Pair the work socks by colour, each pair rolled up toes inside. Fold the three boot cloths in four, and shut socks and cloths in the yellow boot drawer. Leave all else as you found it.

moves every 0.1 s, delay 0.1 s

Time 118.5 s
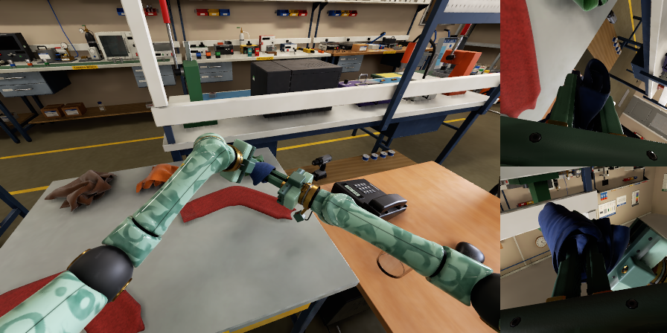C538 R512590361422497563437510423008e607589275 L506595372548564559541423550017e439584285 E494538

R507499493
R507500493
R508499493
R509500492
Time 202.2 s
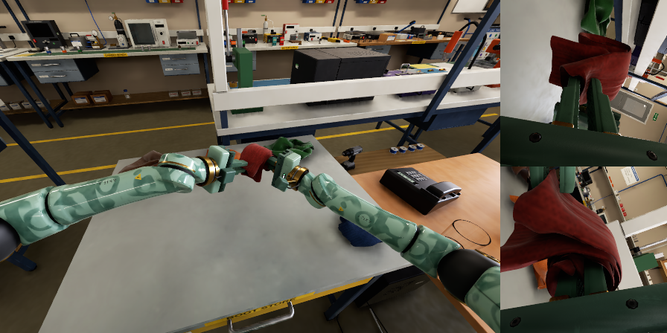C540 R507589371426497567512401510003e597587282 L496590356559547566531412535033e399563285 E497540

L490497493499500501540
L492494496499500501540
L494492499500500501513
L497490502
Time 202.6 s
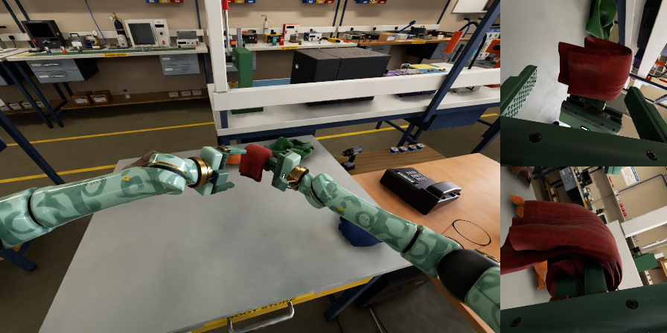C540 R507589371426497567512401510003e597587282 L492589354558549566532413536098e397562283 E497540

L499489506
L500491508
L500492509
L500492509
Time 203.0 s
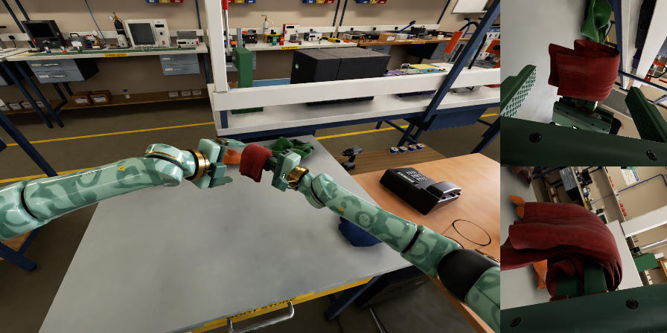C540 R507589371426498567512401510003e597587282 L491585357558549566533413536100e397558285 E497540

L500492509
L500494508
L501496505
hold
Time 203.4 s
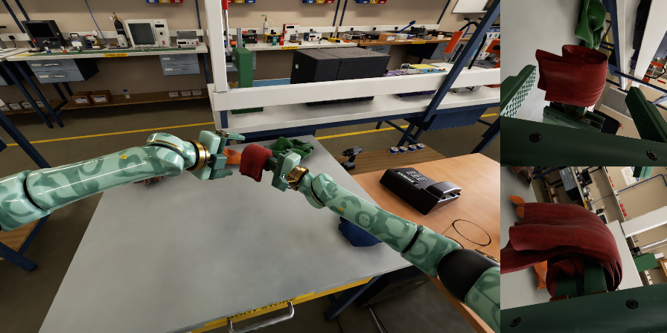C540 R507589371426498567512401510003e597587282 L491583361558549566533413536100e398556286 E497540

hold
hold
hold
hold
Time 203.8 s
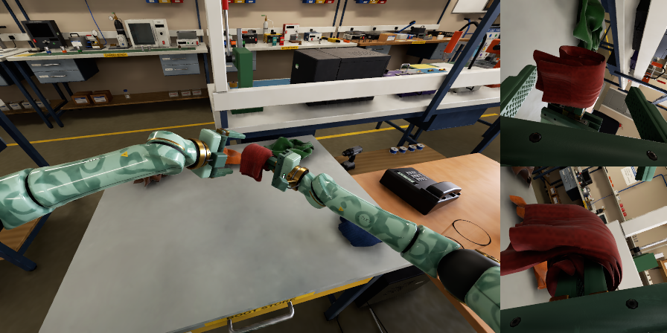C540 R507589371426498567512401510003e597587282 L491582361558549566533413536100e399556286 E497540

hold
hold
R500499499510501491500
R500499499520501482500
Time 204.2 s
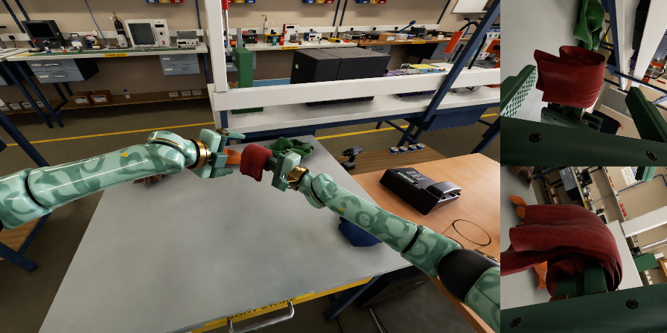C540 R507589371426498567510401508003e597587282 L491582361558549566533413536100e399556286 E497540

R500500499523500479500
R500499499523500479500
R500499499523501479500
R500499500524501479500
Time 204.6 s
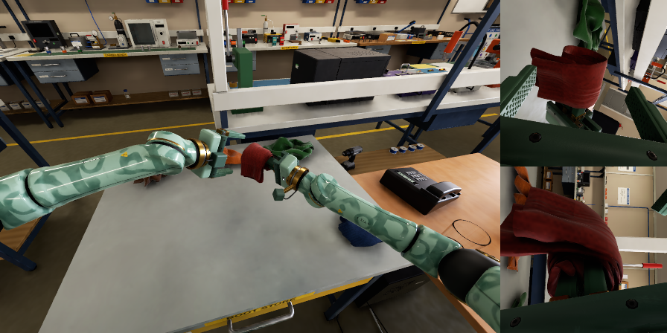C540 R507589371426498567475408469003e597587282 L491582361558549566533413536100e399556286 E497540

R500499500524501479500
R500499499521501481500
R500499499513500488500
hold
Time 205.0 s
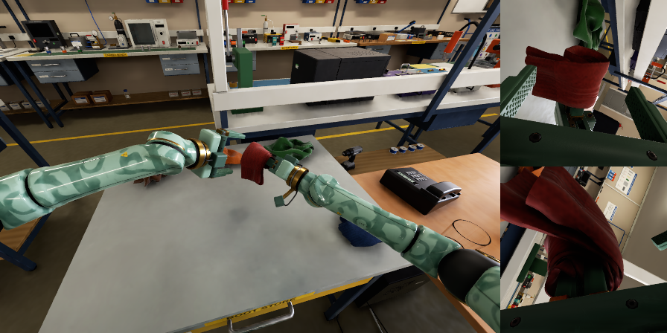C540 R507589371426498567453430446003e597587282 L491582361558549566533413536100e399556286 E497540

hold
hold
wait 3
L502501502e503496503
L505503505499500500500e506497505
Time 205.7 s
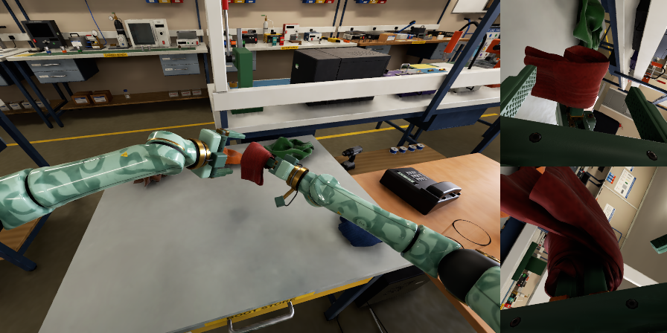C540 R507589371426498567453430445003e597587282 L491582361558549566533413536100e399555287 E497540

L508504508e510500506
L509506509
L509506509499500501500
L510507510
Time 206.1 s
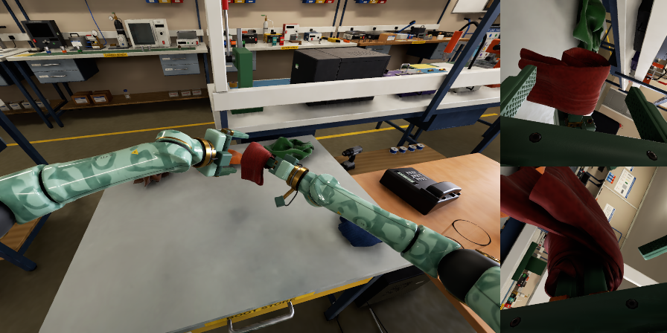C540 R507589371426498567453430445003e597587282 L494584365558549565533413537100e402556289 E497540

L510506511
L510506510
L510506509499500501500
L510506509
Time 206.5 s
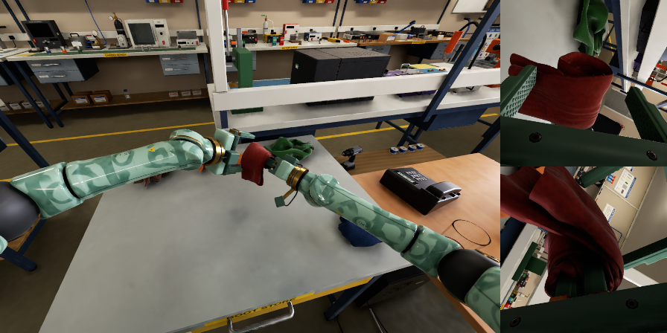C540 R507589371426498567453430445003e597587282 L499588370557551564534414538100e410557292 E497540

L510506510
L510507510
L510506510499500501500
L509506510
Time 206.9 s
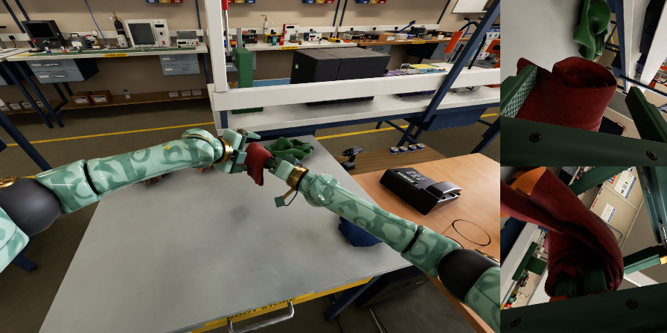C540 R507589371426498567453430446003e597587282 L503590374557552564534414539100e415557294 E497540

L507504508
L505503504
L502501502500500500500
hold
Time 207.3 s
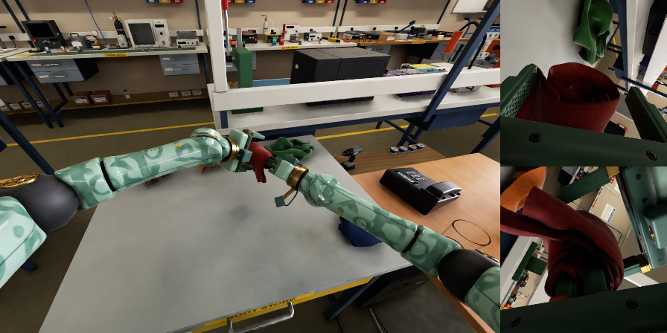C540 R507589371426498567453430445003e597587282 L506593378557553563535415539100e420557296 E497540

hold
hold
L500499499
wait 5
L500499500500500500493
hold
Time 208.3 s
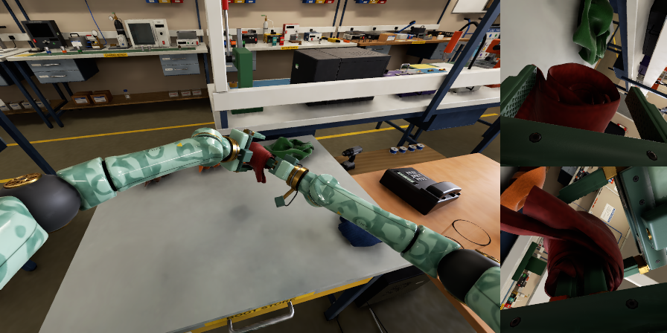C540 R507589371426498567453430445003e597587282 L506593378557553563535415540100e420557296 E497540

hold
L500499499500500500493
hold
L500499499500500500493
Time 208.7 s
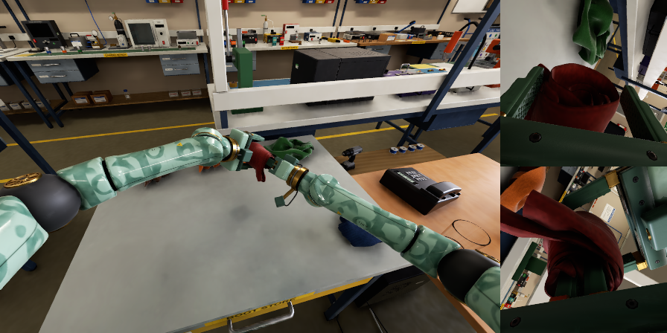C540 R507589371426498567453430445003e597587282 L506593378557553563535415540086e420557296 E497540

hold
L500500499500500500493
hold
L500499500500500500493
